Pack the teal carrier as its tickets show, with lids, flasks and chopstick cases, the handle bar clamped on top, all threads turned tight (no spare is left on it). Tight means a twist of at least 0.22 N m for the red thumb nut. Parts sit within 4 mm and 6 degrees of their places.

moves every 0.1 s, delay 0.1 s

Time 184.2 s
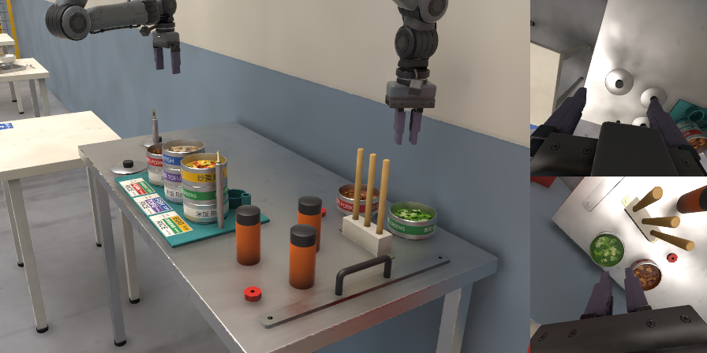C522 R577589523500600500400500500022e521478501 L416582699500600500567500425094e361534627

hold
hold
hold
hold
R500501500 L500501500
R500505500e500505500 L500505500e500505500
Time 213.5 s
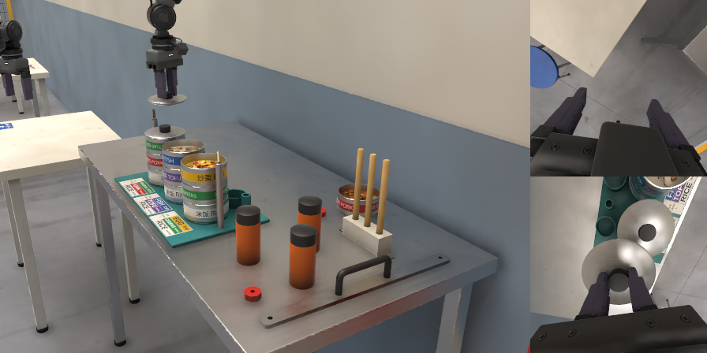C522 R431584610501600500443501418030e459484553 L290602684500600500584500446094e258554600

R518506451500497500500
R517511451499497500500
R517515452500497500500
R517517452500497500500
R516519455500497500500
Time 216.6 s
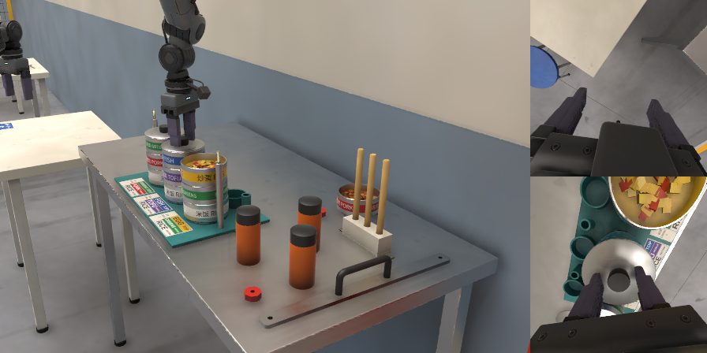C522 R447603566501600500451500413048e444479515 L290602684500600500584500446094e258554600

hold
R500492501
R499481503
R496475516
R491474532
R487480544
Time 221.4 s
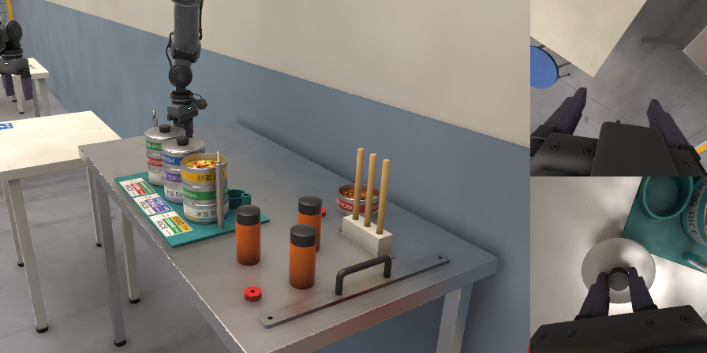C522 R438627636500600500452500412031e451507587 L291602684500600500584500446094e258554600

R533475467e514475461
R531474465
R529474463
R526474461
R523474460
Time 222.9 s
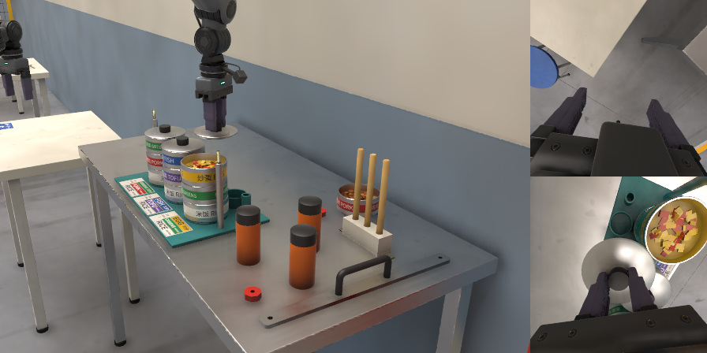C522 R468594563500600500451500413031e443478514 L290602684500600500584500446094e258554600

R491508451e475493473
R490510455e480494480
R492509467
R494506479
R497503490
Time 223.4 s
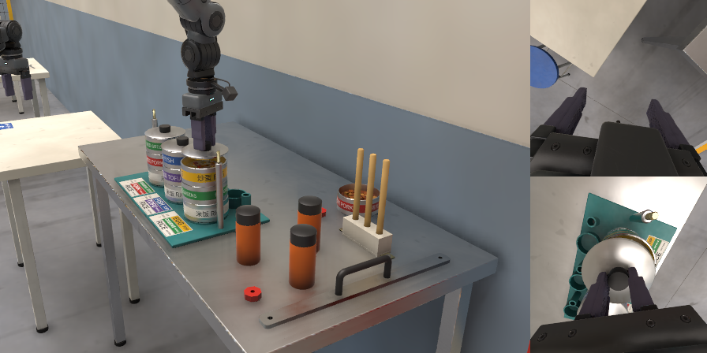C522 R463598539500600500451500413031e430474500 L290602684500600500584500446094e258553600

hold
hold
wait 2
R500502500
R500505501
R500508501
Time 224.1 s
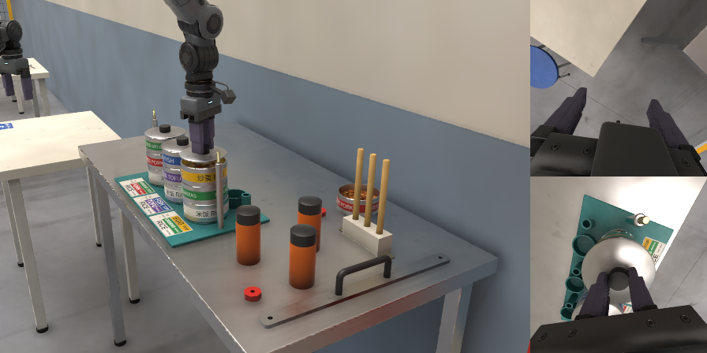C522 R463599539500600500451500413031e430474500 L290602684500600500584500446094e258553600

R500510500
R500508500
R501505500
hold
hold
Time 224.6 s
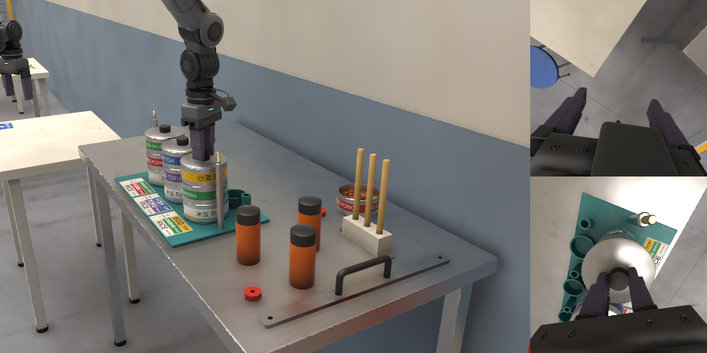C522 R463603539500600500451500413031e433475503 L290602684500600500584500446094e258553600

hold
R500500500
hold
hold
hold
R500500500500500500518
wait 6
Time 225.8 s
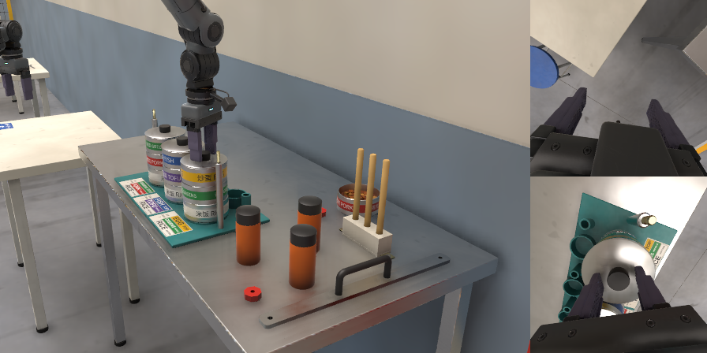C522 R463603539500600500451500413049e433475503 L290602684500600500584500446094e258553600

hold
R501496499
R502487495
R506479488500500500506
R513474477
R518475467500500500521
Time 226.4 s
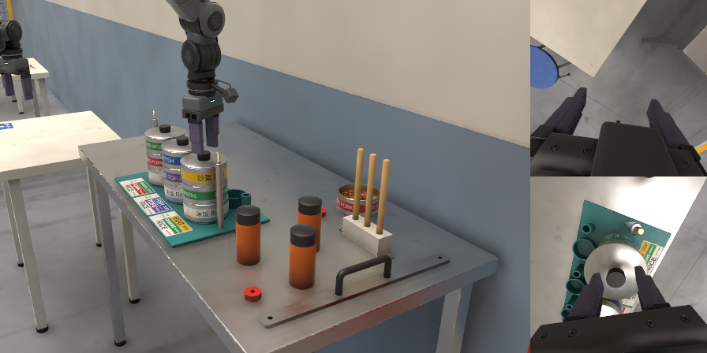C522 R465596535500600500451500413049e429473500 L290602684500600500584500446094e258553600

R523484458e486494490
R525495455500500500527
R525507456
R525517458
R523525460
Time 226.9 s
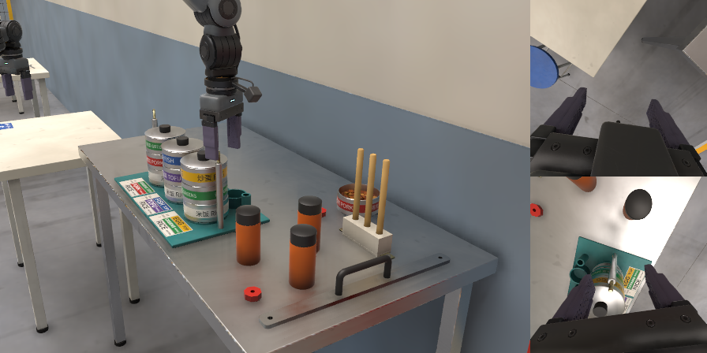C522 R479594509500600500451500413076e428472498 L291602684500600500584500446094e258554600

R521529462
R519530465
R518525470e525517527
R514516478e524510527
R508510487e519505524
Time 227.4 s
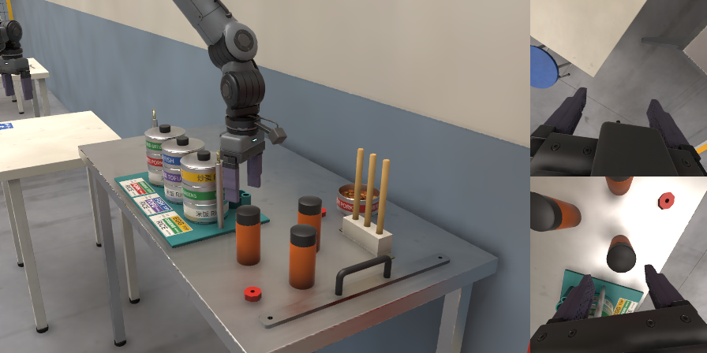C522 R489607493500600500451500413076e439479509 L290602684500600500584500446094e258554600

R502507494
hold
hold
R500501500
R501504500
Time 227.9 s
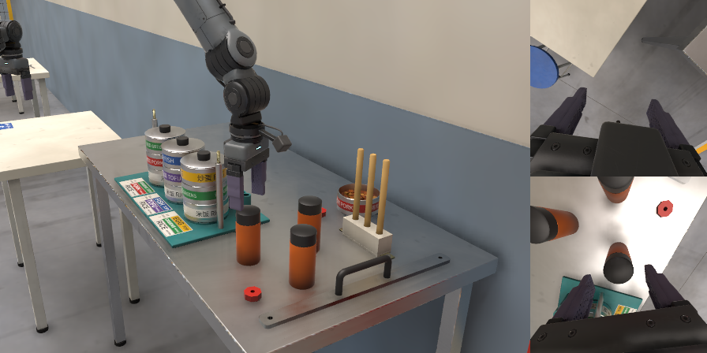C522 R490609490500600500451500413076e444481515 L290602684500600500584500446094e258553600

R501509500
R500515500
R499519500
R499519500
R500517500500500499460
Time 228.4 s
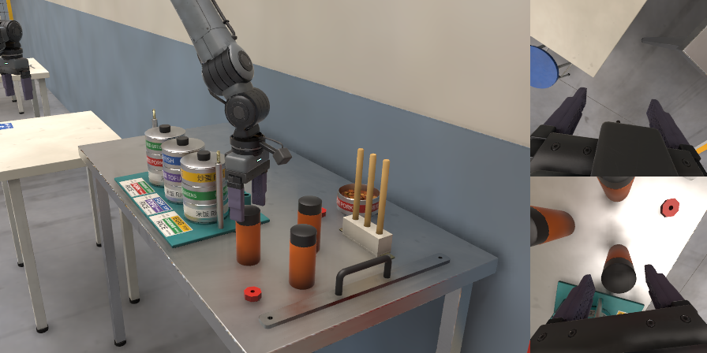C522 R490618490500600500451500413076e448491524 L290602684500600500584500446094e258553600

R500513500500500499460e498515502
R500508500500500500460
R500503499
R501501501500500500460
R501500500500500500460
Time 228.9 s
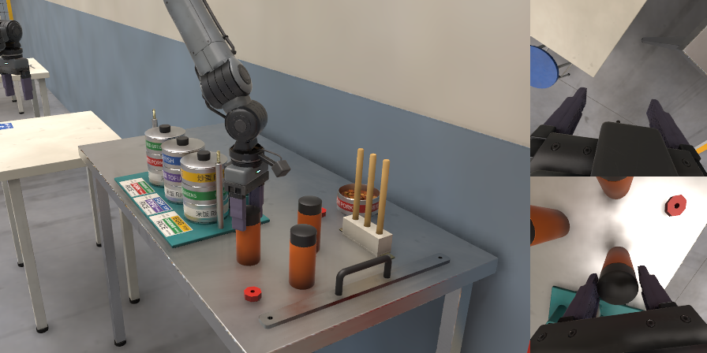C522 R490622490500600500451500413052e448496525 L290602684500600500584500446094e258554600

R500500500500500500490
R500500500500500499490
R500500500500500499490
hold
hold
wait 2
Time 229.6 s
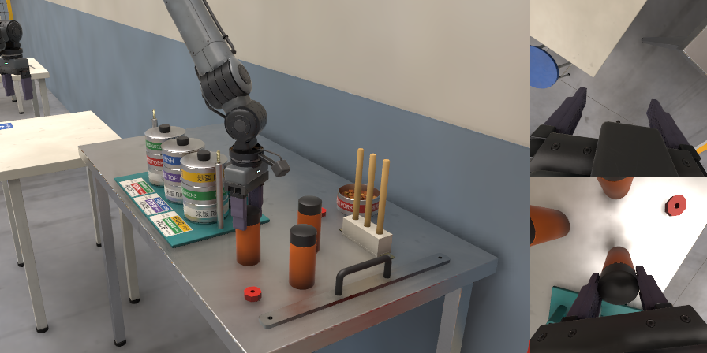C522 R490622490500600500451500413052e448495525 L290602684500600500584500446094e258554600

R502489500
R502477502500499500500
R504468511500497500500
R505466524500495500500e489461477 Le500499500
R506470539500492501500
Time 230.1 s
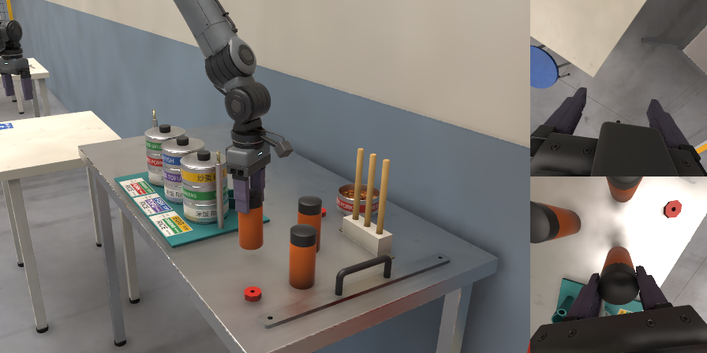C522 R492611495501600500454500411052e445481517 L291602684500600500584500446094e258553600

R510472549500489501500
R511476554501489500500
R506481552501489500500
R503482551500489500500
R502483551500489500500
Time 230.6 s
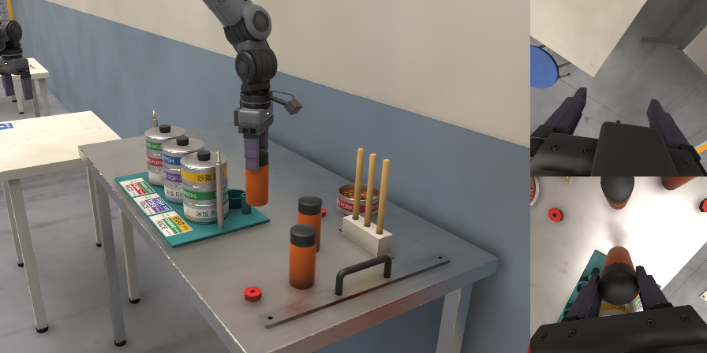C522 R495599520500600500472500404052e444473515 L290602684500600500584500446094e258553600

R498488553501488500500
R494494553501488500500
R491497553500488500500
R489498553500488500500
R485500552500487501500
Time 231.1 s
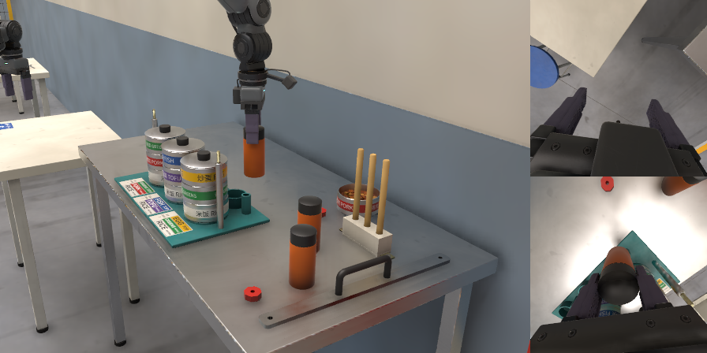C522 R492594549501600500495500400052e446474517 L290602684500600500584500446094e258553600

R481500550500487501500
R477499549501487500500
R475499547501488500500
R472500545500488500500
R469499544500488500500
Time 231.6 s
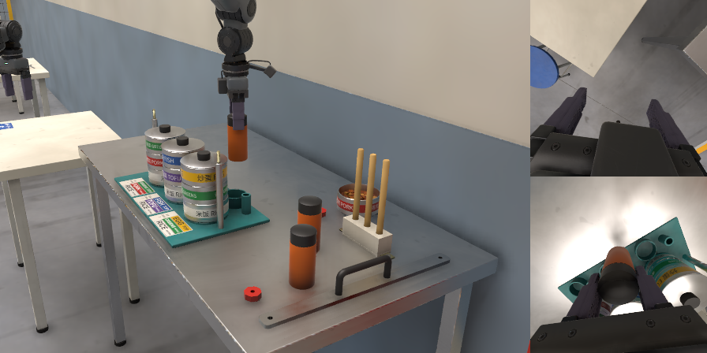C522 R478595579501600500522500402052e451481526 L290602684500600500584500446094e258553600

R466500542500488501500
R464501540501488501500
R463505537501489500500e507513521
R462511534500489500500e507517527
R465519530500490500500e506519528
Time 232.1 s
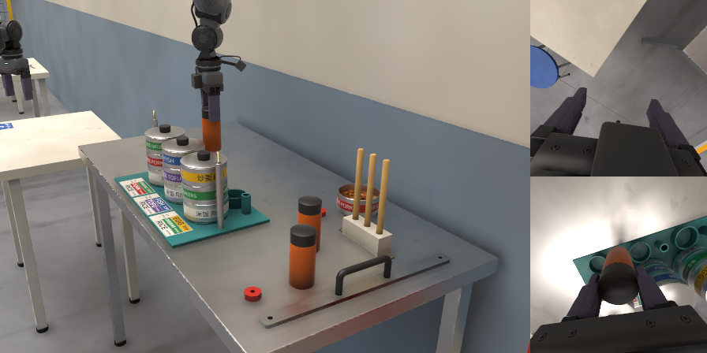C522 R460597599500600500541500409052e454488535 L290602684500600500584500446094e258553600

R469526524500492501500
R478523516500495501500
R487516510500497500500
R495508504
hold
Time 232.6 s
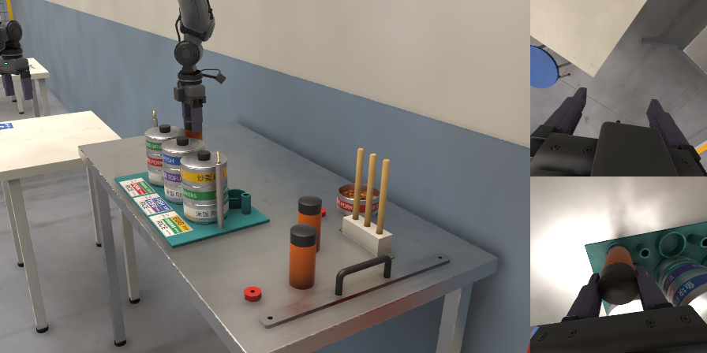C522 R447608609500600500551500414052e455497547 L290602684500600500584500446094e258553600

R500499500
hold
hold
hold
R500503500
R500508500
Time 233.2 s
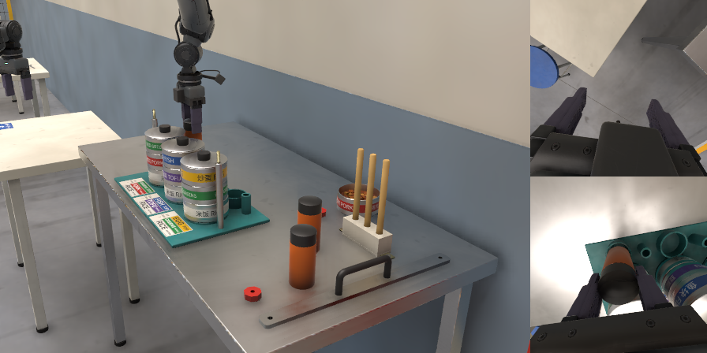C522 R447608609500600500551500414052e455498548 L290602684500600500584500446094e258553600

R500512500
R501515500
R501516500
R500514500
R500510500
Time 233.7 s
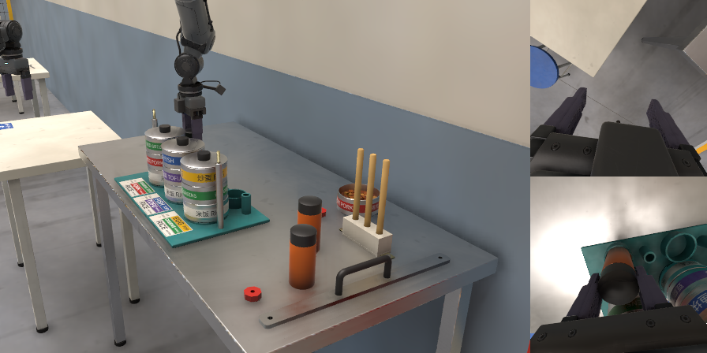C522 R447616609500600500551500414052e455502550 L290602684500600500584500446094e258553600

R501506500
hold
R500500500
hold
hold
R500501500500500500519
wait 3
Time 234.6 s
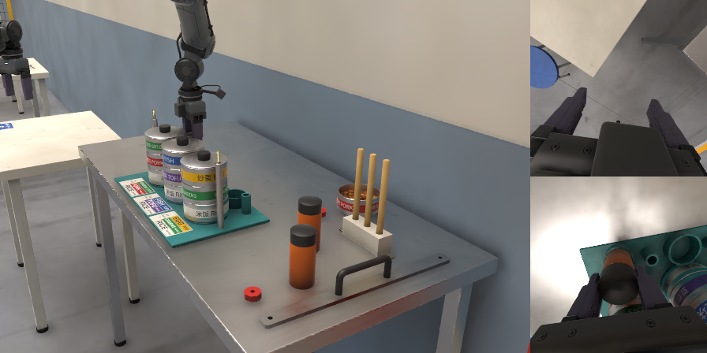C522 R447619609500600500551500414052e454503551 L291602684500600500584500446094e258553600

hold
hold
hold
hold
R500494500
R500484499
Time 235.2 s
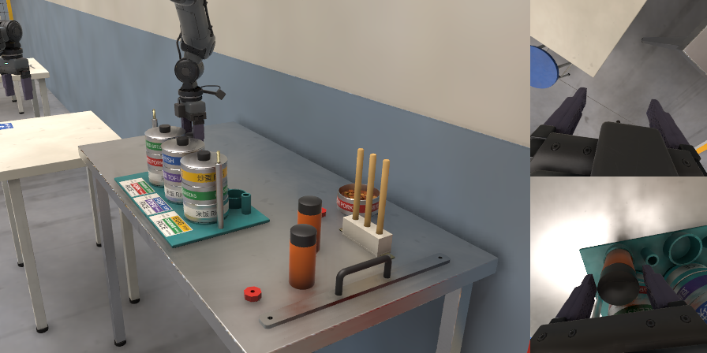C522 R447619609500600500551500414071e454503551 L290602684500600500584500446094e258553600

R503472497500501500500
R506461492500502500500
R512460483500506500500
R520469471500510501500
R526478463500512501500
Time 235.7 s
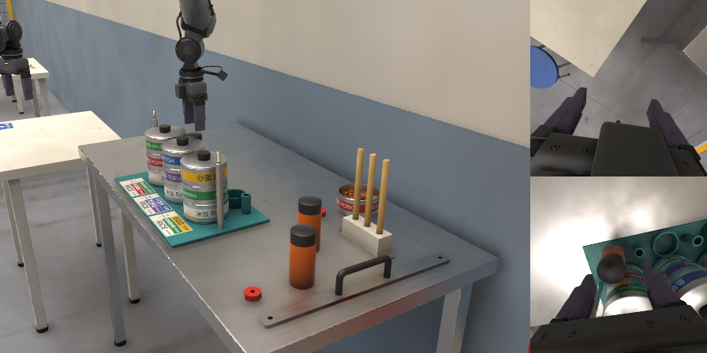C522 R451601604500600500545500411071e455491539 L290602684500600500584500446094e258553600

R528484460499514500500
R528490458499515500500
R529495458500514500500
R530498458500514500500
R528499461500514500500
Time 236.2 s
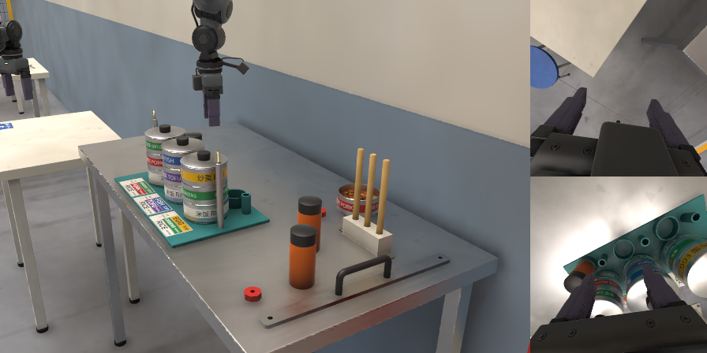C522 R465595583500600500523500403071e450481526 L290602684500600500584500446094e258553600

R522500468500511500500
R515500477500507500500
R509500487500504500500
R504500495500502500500
hold
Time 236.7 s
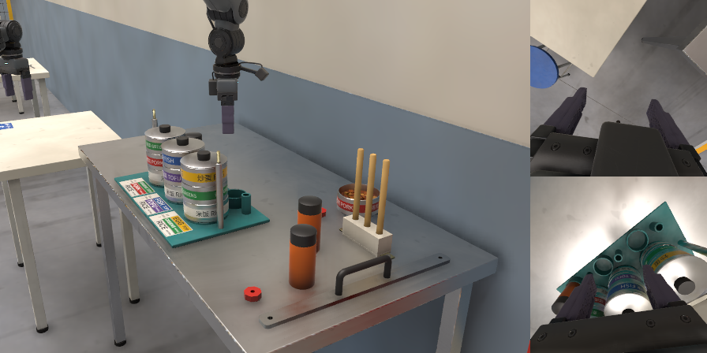C522 R476594567499600500504500400071e447476520 L290602684500600500584500446094e258553600

R500500500
hold
B502498497
B508491487
B515482473
B523473460
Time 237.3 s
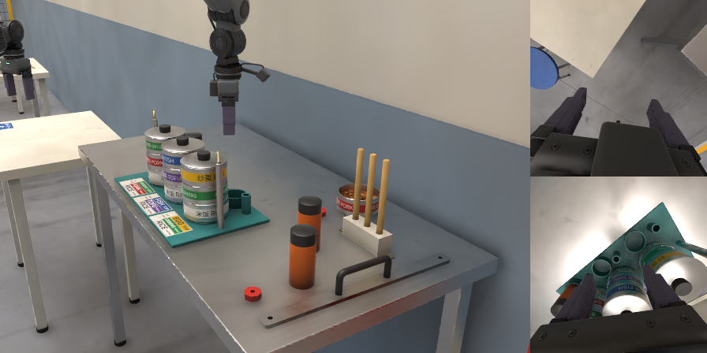C522 R477595565499600500502500400071e448476518 L293602685500600500583500444094e260553601

B529465449
B534458440
B537454434
B539452431
B539452431
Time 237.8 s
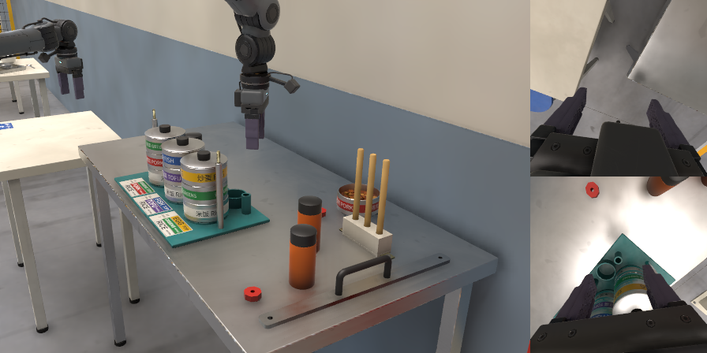C522 R496594535500600500482500402071e457476495 L340602689500600500570500429094e290553614

B537454434
B533458439
B529464447
B524471457
B517480470
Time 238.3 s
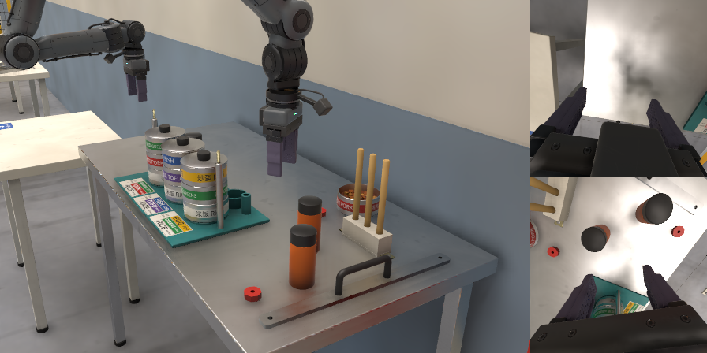C522 R509594491500600500457500410071e461476461 L399602681500600500549500413094e333553622

B509489484
hold
hold
hold
hold
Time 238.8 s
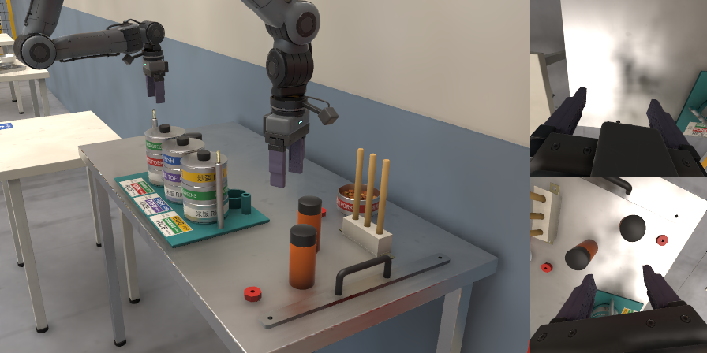C522 R510594484500600500453500412071e461476458 L408602679500600500545500411094e337553622

hold
hold
R503505495500498500500
R506511488500495500505
R509518482500492500500
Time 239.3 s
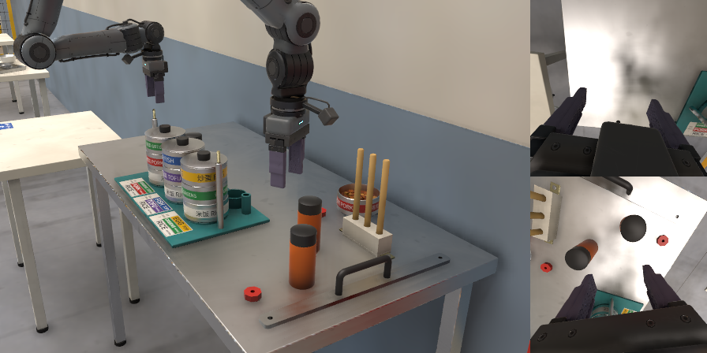C522 R510595483500600500454500411071e461476458 L408602679500600500545500411094e337553622

R511522478500490500500
R512522477500489500500
R511520479500490499500
R508516484500493499500
R505510489499496500500
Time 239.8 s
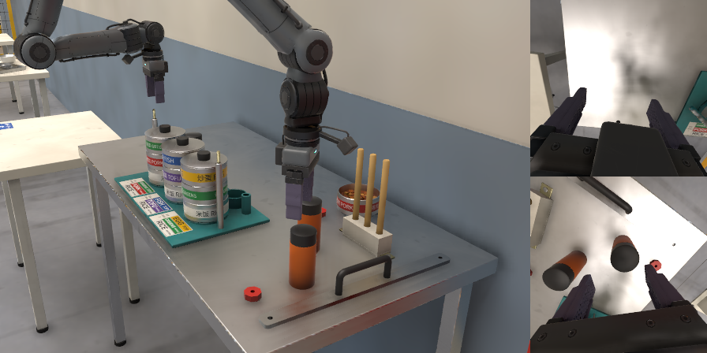C522 R516607471500600500472500404076e466484462 L408602678500600500545500411094e337553622

R503504495499498500500
hold
hold
R500500500
R500501500
R500505500501500499500
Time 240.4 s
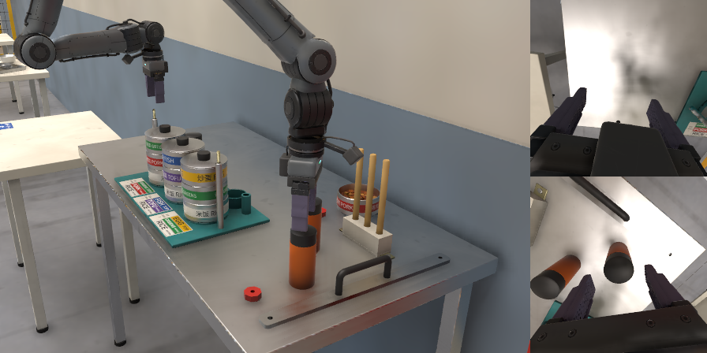C522 R517609469500600500475500403076e467485462 L408602679500600500545500411094e337553622

R501510499
R500515499
R500518501
R500519500
R500518500500500500460
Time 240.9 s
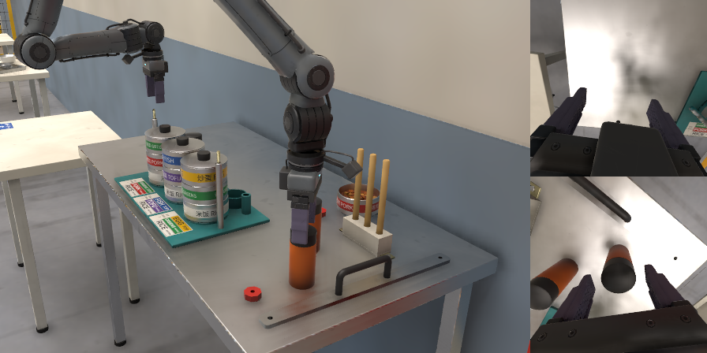C522 R518617469500600501475501403076e469489464 L408602678500600500545500411094e337553622

R500513500500500500460
R500508500500500500460
R500504500
R500501500500500500460
R500500500500500500460
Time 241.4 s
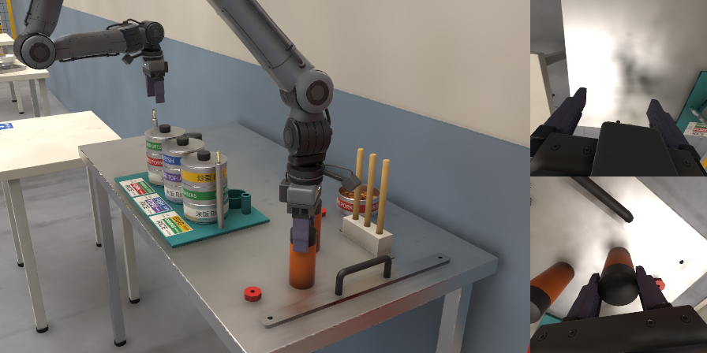C522 R518622469500600501475501403051e471493466 L408602679500600500545500411094e337553622

R500500500500500500490
R500500500500500500490
R500500500500500500490
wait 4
R500489501
R500476503500499500500
R501464508500498499500
R500456516500496500500
R499453521500495500500
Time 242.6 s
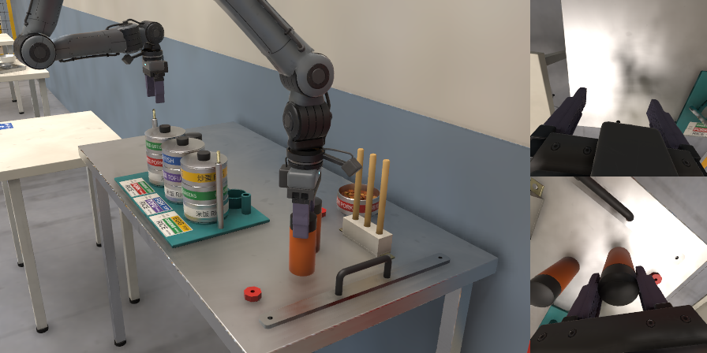C522 R517610472501600500477500403051e466484462 L408602678500600500545500411094e337553622

R499453525500495500500
R498455528500494501500
R497460531500493501500
R494473539500491500500
R491486547501488500500
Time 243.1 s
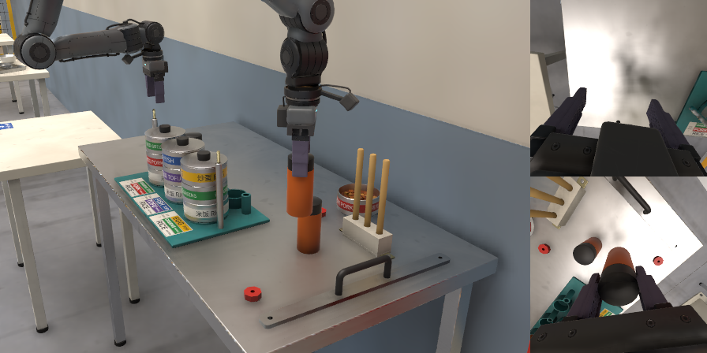C522 R516588485500600500488500401051e462476458 L408602679500600500545500411094e337553622

R488495551501487500500
R486500550500488500500
R483506549500488500500
R482510548500488501500
R479514546500488501500
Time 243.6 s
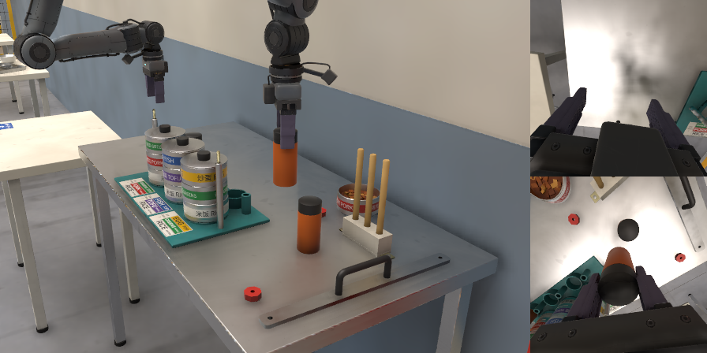C522 R508586515501600500514500401051e470484464 L408602678500600500545500411094e337553622

R477516544500488500500e519519517
R474517541500488500500
R474517541501488500500
R470518539500488501500
R469518538500489500500
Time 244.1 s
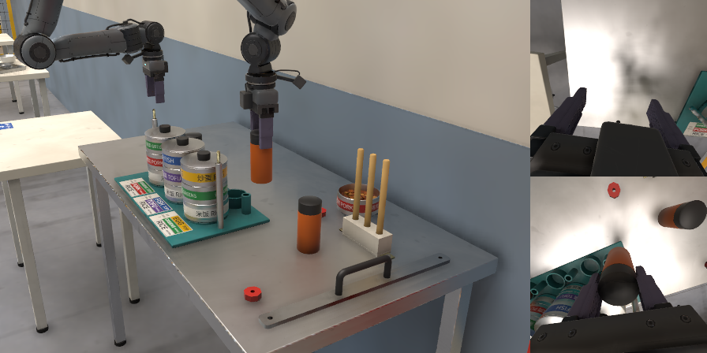C522 R496595537501600500534500406051e478494472 L408602679500600500545500411094e337553622

R471520534500490500500
R474523527500492500500
R482520518500494500500
R490514510
R497507504500499500500
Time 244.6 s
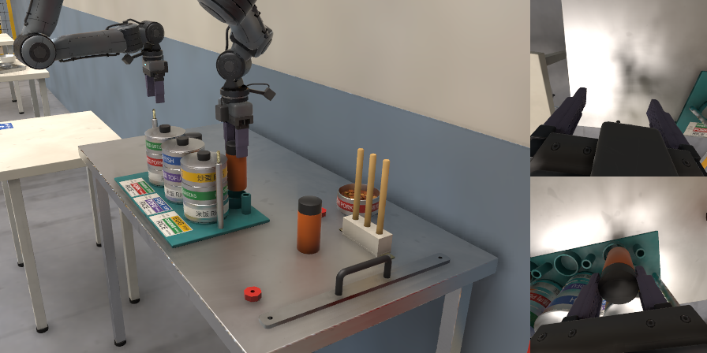C522 R480607554500600500551499414051e484509486 L407602679500600500545500411094e337553622

hold
hold
hold
R500499500501500501500
hold
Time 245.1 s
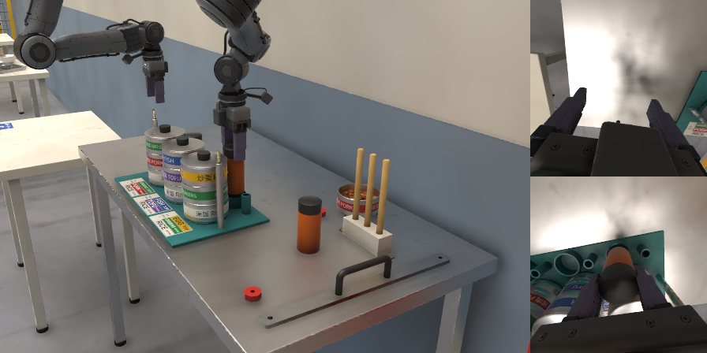C522 R480608554500600500551500414051e483509486 L408602679500600500545500411094e337553622

R501503499
R501507500
R500511500e501502503
R500514500
R500515500
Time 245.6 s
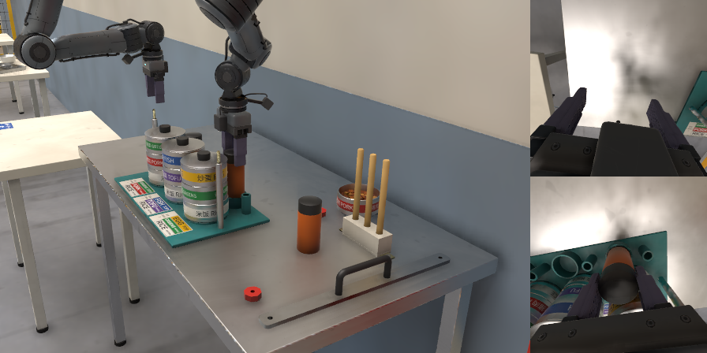C522 R480613554500600500551501414051e483510487 L408602679500600500545500411094e337553622

R500514500
R500510500
R500506500
R500502500
hold
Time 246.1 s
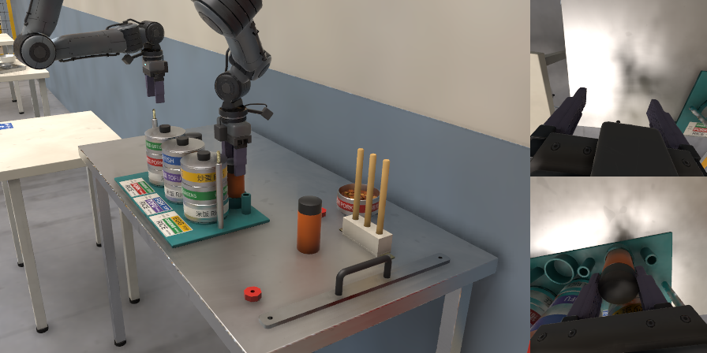C522 R480618554500600500551501414051e483513488 L408602678500600500545500411094e337553622

hold
R500496500
R500490500
R501483500
R501480500
R500483500
R500489499
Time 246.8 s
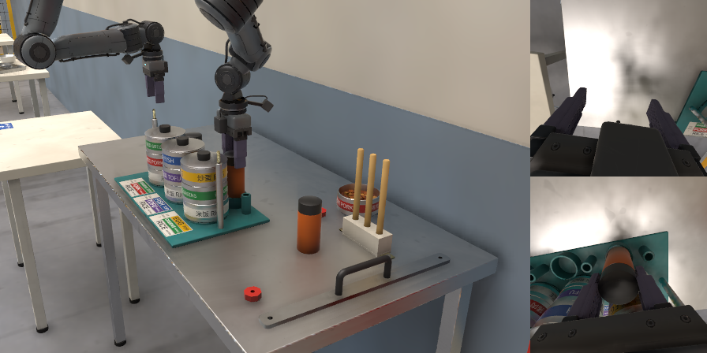C522 R480611554500600501551501414051e484510487 L408602678500600500545500411094e337553622

R500494499
hold
hold
hold
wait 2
R500502501
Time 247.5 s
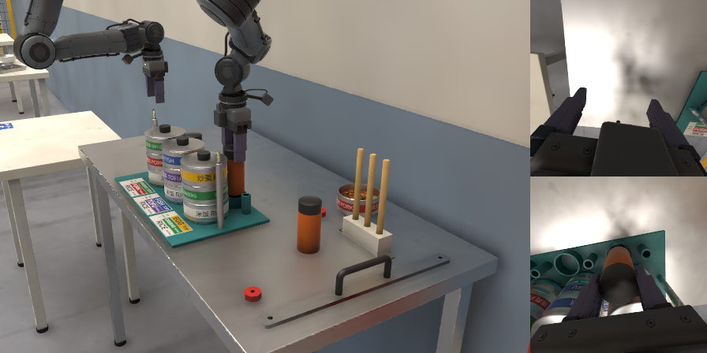C522 R480609554500600500551501414051e484509486 L408602679500600500545500411094e337553622

R500504501
R500505501
R500505500
R500504499
R500504500
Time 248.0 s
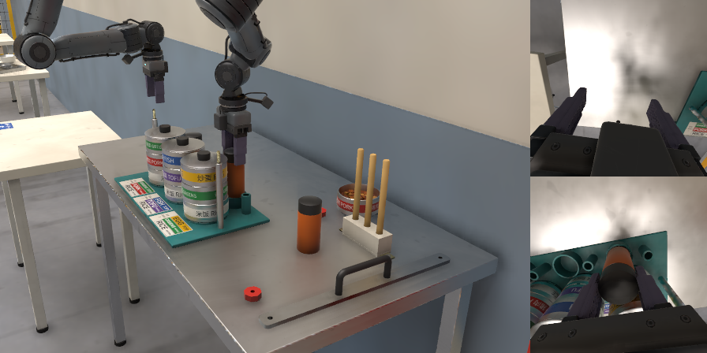C522 R480612554500600500551501414051e483510487 L408602679500600500545500411094e337553622

R500505500
R500505500
R500505500
R500504500
R500504500
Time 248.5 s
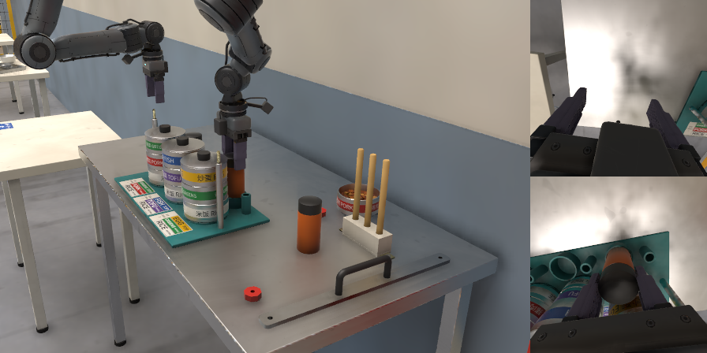C522 R480615554500600500551501414051e483512487 L408602678500600500545500411094e337553622

R500505500
R500505500
R500505500
R500504500
R500504500
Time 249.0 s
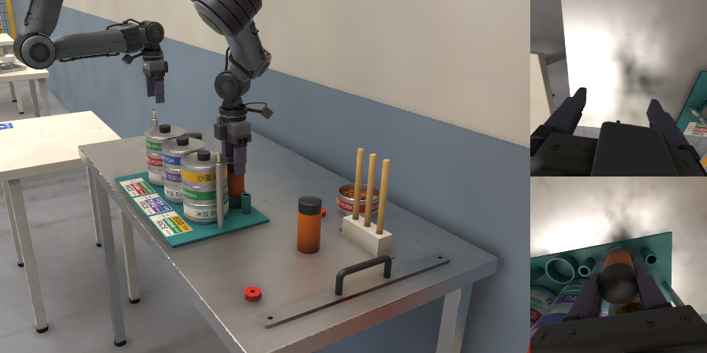C522 R480618554500600500551500414051e483513488 L408602679500600500545500411094e337553622

R500505500
R500499500
hold
hold
hold
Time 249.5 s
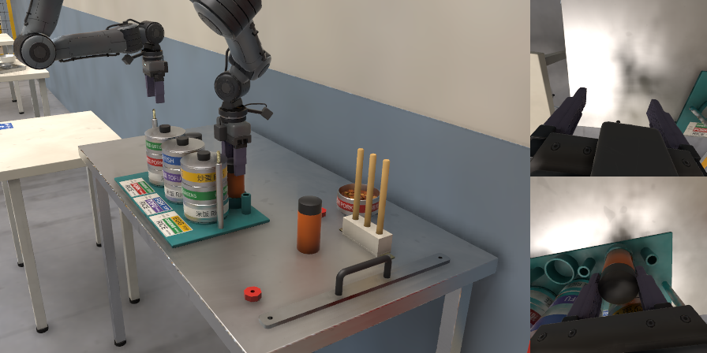C522 R480618554500600500551500414051e483513488 L408602679500600500545500411094e337553622

hold
hold
R500500501500500500519
hold
hold
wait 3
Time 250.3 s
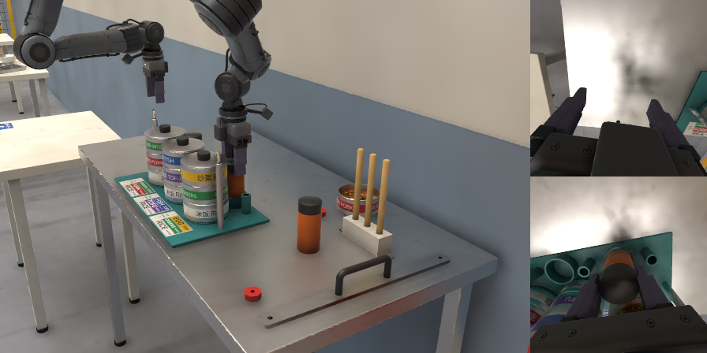C522 R480618555500600500551500414060e483513488 L408602678500600500545500411094e337553622

hold
R500492499
R500482499
R502470497
R505462494
